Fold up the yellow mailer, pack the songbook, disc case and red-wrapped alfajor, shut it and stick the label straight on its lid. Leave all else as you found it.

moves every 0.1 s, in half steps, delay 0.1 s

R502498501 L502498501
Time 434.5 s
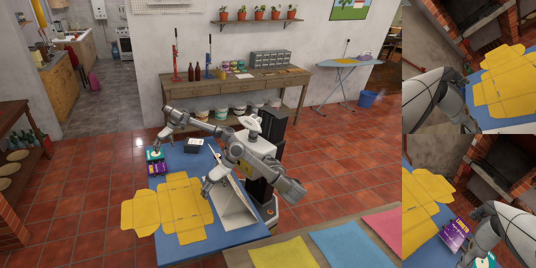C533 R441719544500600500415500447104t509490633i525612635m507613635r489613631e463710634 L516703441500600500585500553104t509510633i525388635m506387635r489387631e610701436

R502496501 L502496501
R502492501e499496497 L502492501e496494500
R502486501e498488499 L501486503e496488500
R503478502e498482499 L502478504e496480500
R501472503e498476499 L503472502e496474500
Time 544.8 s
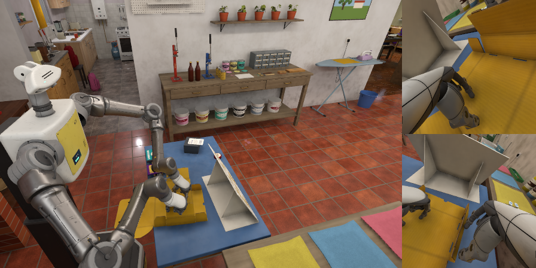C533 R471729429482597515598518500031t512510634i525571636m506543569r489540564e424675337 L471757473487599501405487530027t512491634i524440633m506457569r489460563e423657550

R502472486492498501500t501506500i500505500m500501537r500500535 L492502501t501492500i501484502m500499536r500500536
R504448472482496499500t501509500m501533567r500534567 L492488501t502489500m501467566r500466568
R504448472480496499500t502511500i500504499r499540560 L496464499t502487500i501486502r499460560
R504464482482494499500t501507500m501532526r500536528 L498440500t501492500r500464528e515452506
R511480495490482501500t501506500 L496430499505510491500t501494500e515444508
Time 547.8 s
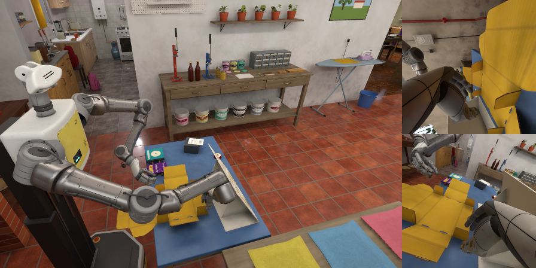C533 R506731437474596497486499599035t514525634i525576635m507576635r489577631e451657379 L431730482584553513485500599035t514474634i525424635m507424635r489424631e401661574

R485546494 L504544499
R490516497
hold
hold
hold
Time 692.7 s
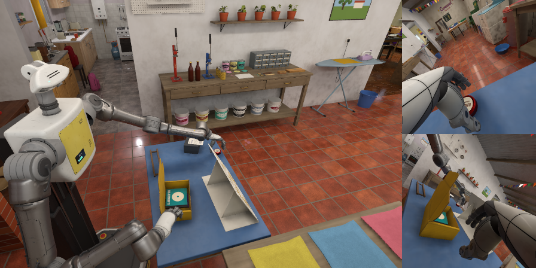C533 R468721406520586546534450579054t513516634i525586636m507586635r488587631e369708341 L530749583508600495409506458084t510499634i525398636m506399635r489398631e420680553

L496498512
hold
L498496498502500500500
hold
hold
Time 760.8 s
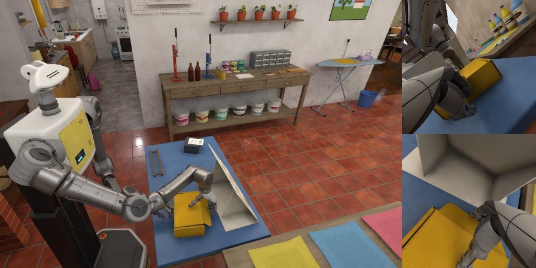C533 R500746448448585493584553511104t509490633i525615634m506612636r489613631e434683394 L454752439541591502409541496025t515470634i525429635m506428635r489429632e351722501

R492498500m500501500
R486498498500500498500i500496501 Lm500498501
R482494498 Lm500498501
R478492497502500496500i500494502 Lm500498501
R476488497502500494500
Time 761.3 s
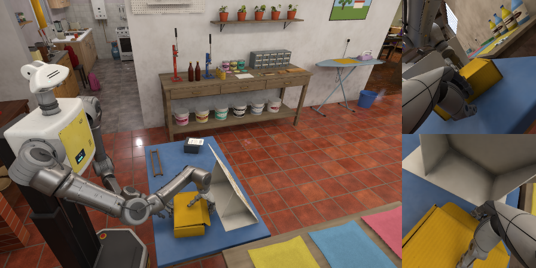C533 R498745447449586494585551511104t509490633i525615634m506613636r489614631e433684392 L454752439541591502409541496024t515470634i525429635m506430635r489429632e351722501

R472486497500500494500i499493503
R472480497500500492500
R472478497500500490500i499492503
R480484497i499494502 Lm500496501
R490494500500500498500
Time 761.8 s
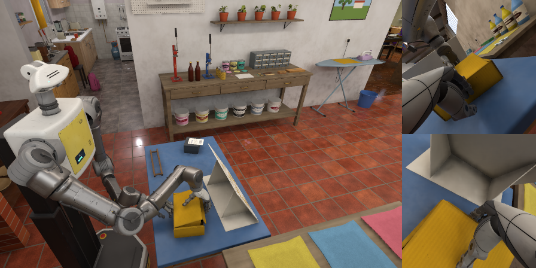C533 R492741446457590494589544511104t509490633i525612635m506613636r489613631e428690384 L454752439541591502409541496024t515470634i525429635m506430636r489429632e351722501

hold
hold
R488486500502500492500i500496501 Lm500496500
R480474497502500484500
R474470495503500480500
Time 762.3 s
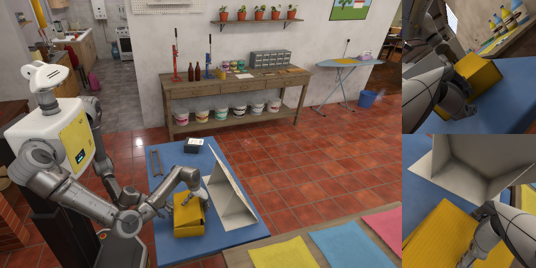C533 R490739446462593496592538511104t509490633i525609636m506613636r489613631e426692380 L454752439541591502409541496024t515470634i525429635m506430635r489429632e351722501

R474470497503498480500i500499500 Lm500495501
R472476497502500484500
R478484499502500488500i500501500
R506488502500500490500
R536486505500500492500i500503499e522482505
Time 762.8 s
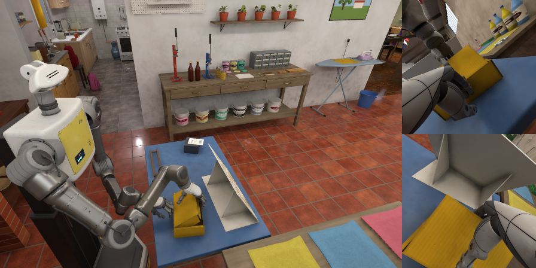C533 R487733446476597497596524512104t509490633i525610636m506613636r489613631e421695375 L454752438541591502409541496024t515470634i525429635m506429635r489429632e351722501

R550478507500500490500 Lm500496501
R548468507502500484500i500501500
R528452505505500474500i500502499 Lm500497501
R502440502505500468500i500503499 Lm500498501
R474452497503500464500 Lm500499501
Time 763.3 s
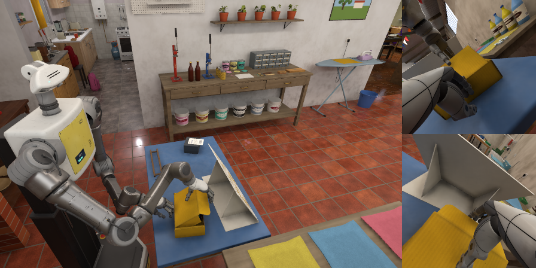C533 R497724447494600500599506513104t509490633i525612635m506613636r489613631e424693374 L455752439541591502409541496026t515470634i525429635m506426636r489429632e352722501

R456472495503500462500 Lm500501500
R448486495505500462500i500499500 Lm500503499
R452488495505500466500 Lm500503499
R468492497503500478500
hold
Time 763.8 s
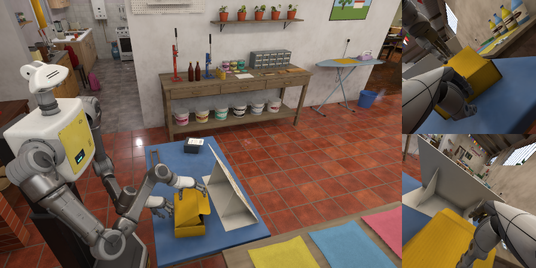C533 R488719446524597503596476512104t509490633i525612635m506613636r489613631e412701366 L454752439541591502409541496025t515470634i525429635m506429636r489429632e352722501

hold
hold
hold
hold
R512524502500500508500e510492502 L502498500
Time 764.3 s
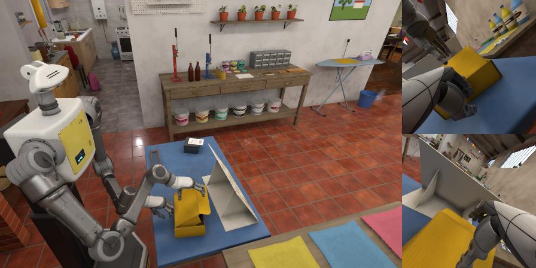C533 R488719446524597503596476512104t509490633i525612635m506613636r489613631e412701366 L455752439541591502409541496025t515470634i525429635m506429636r489429632e352722501

R526550505500500516500 L506498500500498500500
R530550505497500524500 L506500500
R524536505495500528500 L502500500
R518526502495500528500
R512528502497500526500
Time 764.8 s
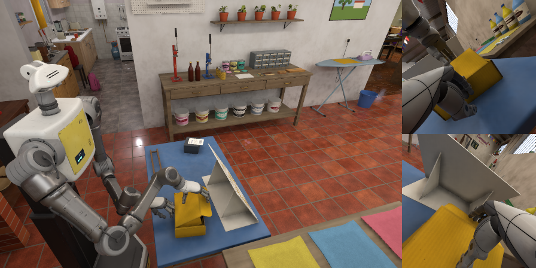C533 R493730447506600501599494512104t509490633i525612635m506613636r489613631e416698370 L456752438541591502409541496024t515470634i525429635m506430635r489429632e352722501

R502534502500500516500m501500499
R492542500500500506500
R490538498498500512500
R490526500495500524500e518488514
R490512500495500528500m500498501e526482515
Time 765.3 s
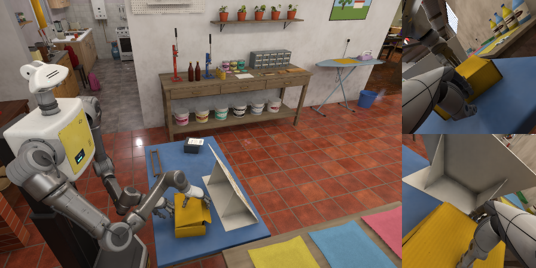C533 R492740446487599498598513512104t509490633i525614634m507614634r489613631e420696374 L455752438541591502409541496024t515470634i525429635m506429635r489429632e352722501

R486502500497500524500e520486511
R480484499500500514500i500498501m500497501
R476470499500500504500i500497501m500496501
R476464497500500496500i500496501
R476464497500500492500m500495501
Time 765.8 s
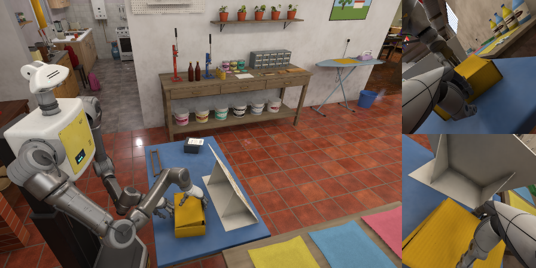C533 R488736446478597498597522512104t509490633i525615634m507615635r489614631e422695374 L455752438541591502409541496023t515470634i525429635m506431635r489429632e352722501

R476468497500500492500i500495502
R476476497500500492500i500493502m499494501 Lm500496501
R480484499500500494500i499490503m499493501
R486490500i499491502m499493501r500498500 Lm500495501
R494502500500500504500i499491502r500499500
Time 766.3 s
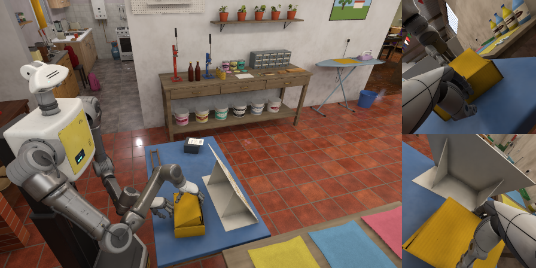C533 R484730445484599498598516512104t509490633i525612635m506613635r489613631e419696371 L455752438541591502409541496023t515470634i525429635m506432635r489429632e352722501

R500514500498500512500i500490502 Lm500494501
R504520502498500516500i500490502r500501500
R506520502498500516500i499489503 Lm500493502
R508518502498500514500i499488503m500497500
R510514502498500514500 Lm500492502
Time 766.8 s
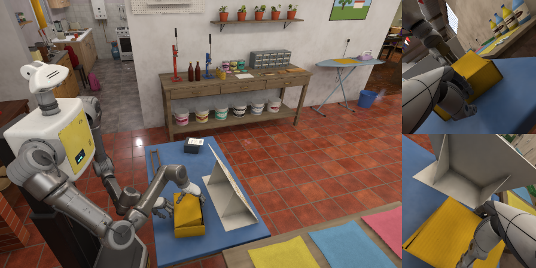C533 R486733446475597497596526512104t509490633i524610635m506611636r489613631e421695374 L455752438541591502409541496023t515470634i525429635m506431635r489429632e352722501

Rm500499500
R498502500i500490502m500501500
Rm500503500 Lm500493501
Rm500503500
R498502500 Lt500502500i500498500m500491501r500498500
R504500508 Lt499505500i500495500m500486501r500495500
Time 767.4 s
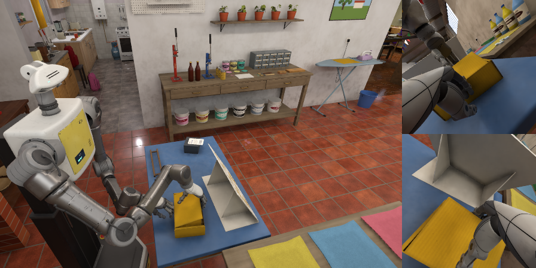C533 R487734446470595497595530512103t509490633i525607636m506612636r489613631e424694376 L455752438541591502409541496024t515470634i525429635m506430635r489429632e352722501

R512496514500498498500 Lm500485501
R530492515500498492500 Lm500487501
R544492511500500486500 L498494504m500490501
R550498507502500484500 L481482520
R550506507502500484500i500507499 L463470539m500498501
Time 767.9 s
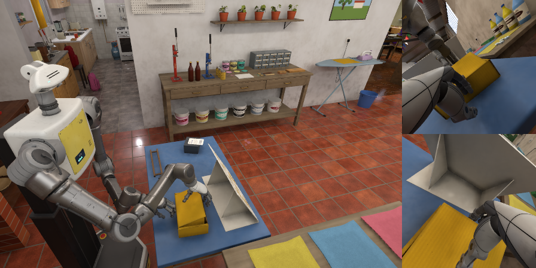C533 R496734449477597497596523513099t509490633i524598638m506612636r489613631e427691379 L454751440541591502409541496039t514474634i525424635m507414636r489424632e351722502

R536514505502500484500i500512498e506494504 L460458561500500506500m500506500e478500557
R518522504502500484500i500512497 L472450575498500514500m500509499e520498587
R506526500502500486500 L486446588499502522500m500508499e551494601
R502526502502500488500 L495444594499502526500e550492585
R500522500500500490500 L499444598501500528500e538490563
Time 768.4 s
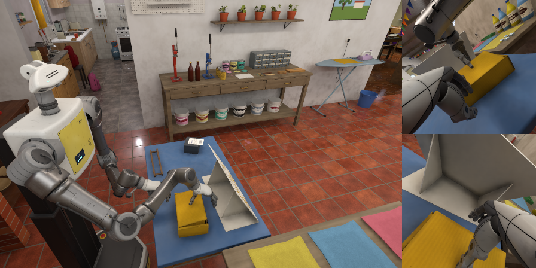C533 R502739450488599499598512513104t509489633i524612635m506612636r489613631e425692379 L448739460528596500404528496035t514475634i525424635m506423635r489424632e354721523

R496518500 L501446600501500528500e533490551
R496510500502500496500 L509454602501502522500e531486555
L515462604500502518500e526482563
Rt500501500 L523468607500500514500e526478567
L527474607502500512500e524474571
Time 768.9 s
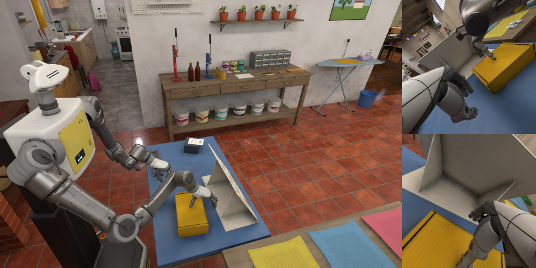C533 R502742450491600499599509513104t509490633i524612635m506612636r489613631e424694379 L450728487509600499400509497035t514475634i525424635m506424635r489424632e360717539

L527478607502500510500e522470573
L527476607502500510500
R498500498 L529476607500500510500
L529476607500500510500
Rt500502500 L527478607502500510500
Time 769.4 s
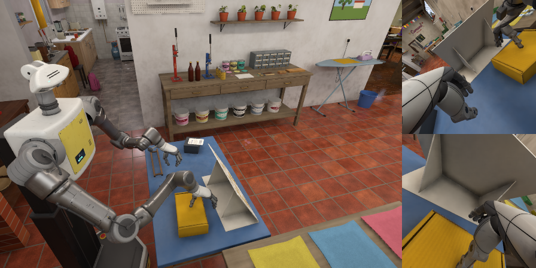C533 R502742450491600499599509514104t509489633i524612635m506612636r489613631e424694379 L458722516499600499400499498035t514475634i525424635m506424635r489424632e364708558

L527478605502500510500
Rt500503501 L527476605502500510500
Rt501504501 L527476605500500510500
Rt501505501 L527478605500500510500
L525478597502500510500
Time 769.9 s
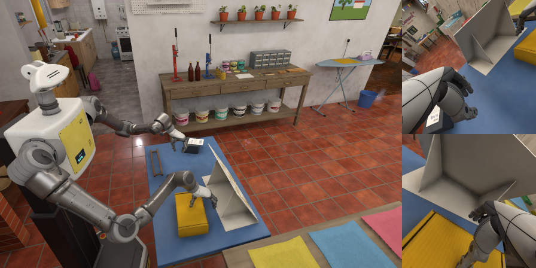C533 R502742450491600499599509513104t509490632i524612635m506612636r489613631e424694379 L464718542490599499401490498035t514475634i525424635m506424635r489424632e367698570

L516484560
L505492520
L498498500
hold
hold
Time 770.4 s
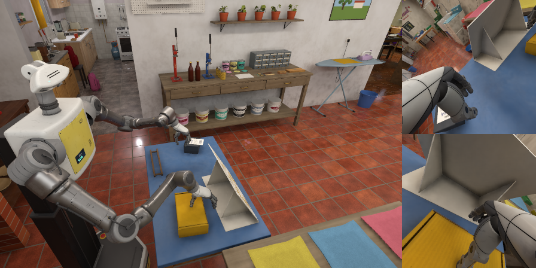C533 R502742450491600499599509513104t509492633i524612635m506612636r489613631e424694379 L467715553486599500401486498035t514475634i525424635m506424635r489424632e369692576

hold
L500500496
L500500494
hold
hold
hold
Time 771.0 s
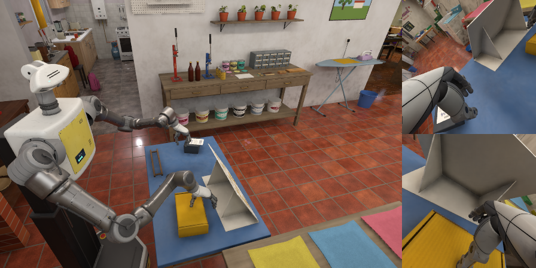C533 R502742450491600499599509513104t509492633i524612635m506612636r489613631e424694379 L467716552486599500401486498035t514475634i525424635m506424635r489424632e370692576

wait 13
R498470498t501508502i500494501m500497500r500497500
R494444494t502510502i500491501m500494500r500493500
R479436473500502500500t502511501i500489501m500491500r500491500
R459444451500504502500t502509500i501490500m500490500r500490500
R446454435500506502500t501508500i500490500m500489500r500490500
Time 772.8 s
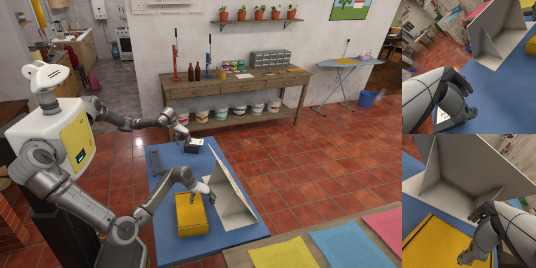C533 R498731445491600500599509512080t511505634i525599636m506603636r489603631e423693373 L467716552486599500401486498035t514475634i525424635m506424635r489424632e370692576

R438462426498506504500t501508500i500491500m500489500r500489500
R434464422498506504500t502509500i500491500m500489500r500489500e468504431
R434466422498506504500t501508500i500490500m500490500r500489500
R434466422500506504500t501508500i500490500m500490500r500489500
R434468424500506506500t501509500i500490500m500489500r500490500
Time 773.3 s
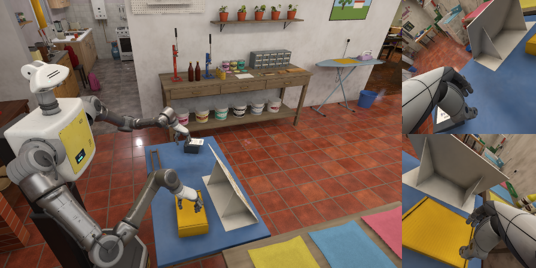C533 R482721426489599500599511506051t513517634i525583636m506586636r489585631e413695355 L467716552486599500401486498035t514475634i525424635m506424635r489424632e370692576

R434468422498506506500t501509500i500490500m500489500r500490500
R438470426498506506500t502510500i500489500m500489500r500489500
R459480453t502510500i500489500m500489500r500489500
R484492482t502511500i500492500m500489500r500489500
Rt502510500i500493500m500494500r500495500
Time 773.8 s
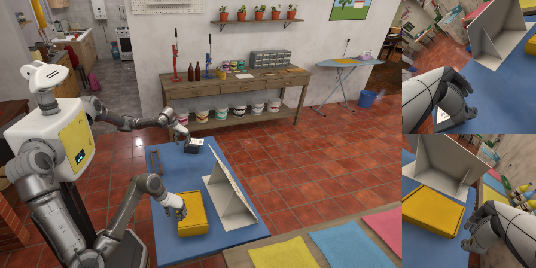C533 R470715412486599500599514503019t516533635i525567636m506568636r489568631e404695344 L467716552487599500401487498035t514475634i525424635m506424635r489424632e370692576

Rt501504500i500494500m500494500r500495500
Rt500501499i500497499m500499499r500496500
Rt501506498i499495498m500496499
Rt500502500i500500499m500499500
R498500496
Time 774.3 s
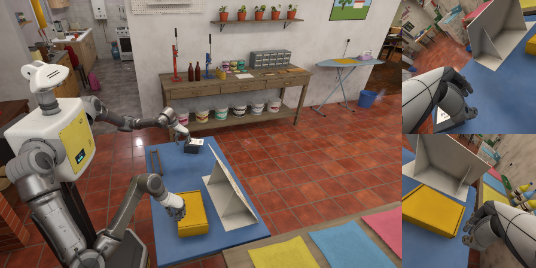C533 R470715412486599500599514503004t517541633i524560635m506562635r489562631e405695344 L467716552486599500401486498035t514475634i525424635m506424635r489424632e370692576

hold
Ri500500501
R498498498
hold
B500504499
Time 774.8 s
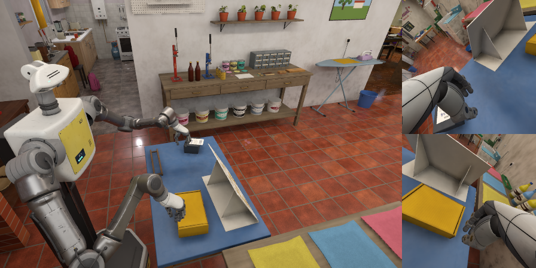C533 R470715412486599500599514503007t517539634i525561636m506562636r489562631e404695343 L467716552486599500401486498035t514475634i525424635m506424635r489424632e370692576

B501515496
B502530491
B504543487
B505552486
B505554485
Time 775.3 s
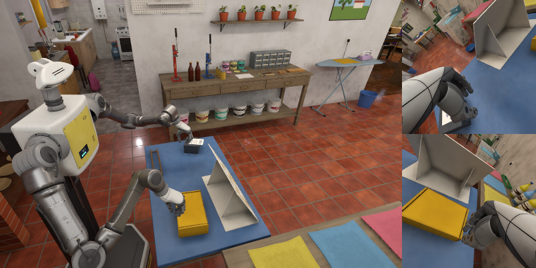C533 R470715424486599500599514499007t517539634i525561636m506562636r489562631e402695358 L472716564486599501401486501035t514475634i525424635m506424635r489424632e375692592

B504550486
L496496494500500500500 B503541488
L496494490 B502528492
hold
hold
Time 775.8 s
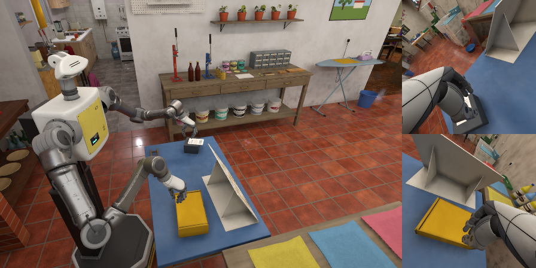C533 R470715438486599500599514495007t517539634i525561636m506562636r489562631e399695374 L477716579486599500401486505035t514475634i525424635m506424635r489424632e382692609

hold
hold
hold
hold
hold
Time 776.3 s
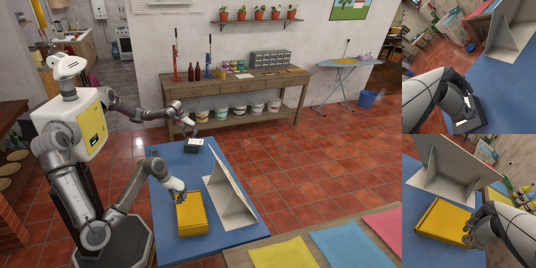C533 R470715438486599501599514496007t517539634i525561636m506562636r489562631e400695374 L477716578486599501401486505035t514475634i525424635m506424635r489424632e381692608

hold
hold
hold
hold
R486518507506490490500 L521500523497504514500
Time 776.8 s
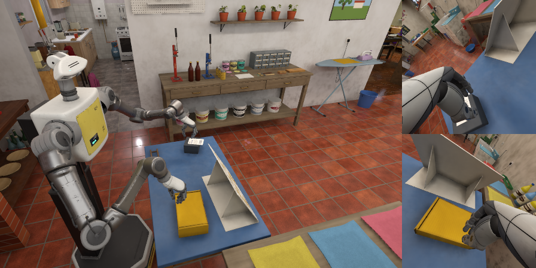C533 R470715437486599501599514496007t517539634i525561636m506562636r489562631e400695374 L477716577486599501401486505035t514475634i525424635m506424635r489424632e381692608

R475538515513480479500 L542502544495506530500
R469550517515474475500 L552500554494508536500
R469550517517474475500 L552502552494508536500
R469550517517476475500 L550502550494508536500
R471546517515476477500 L550506546493508534500
